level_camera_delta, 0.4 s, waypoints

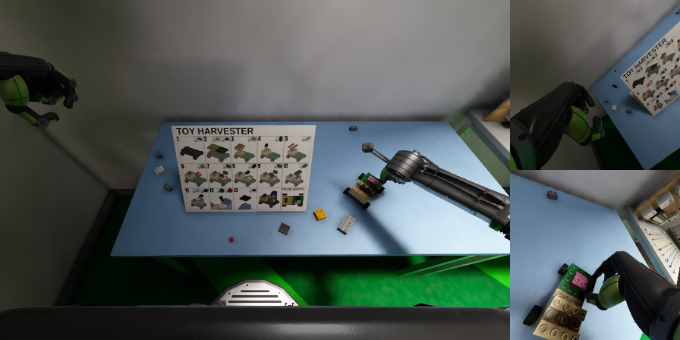R 446 602 383, 1 100 -1, 76 0 65, 16, tips 15 23 124, 15 64 125, 7 45 63, -10 43 56, -22 42 51. L -359 249 308, 1 100 -1, -17 0 -98, 12, tips 17 -28 106, 17 -66 107, 6 -44 74, -10 -40 66, -21 -39 59. Base. Head 0 54. Camera 1418, 0 81 59, 100 0 0

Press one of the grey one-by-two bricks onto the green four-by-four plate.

R500510500500500500485t502516497i503485496m500500500r500500500l500500500 L500500500t500500500i500500500m500500500r500500500l500500500 B500500500
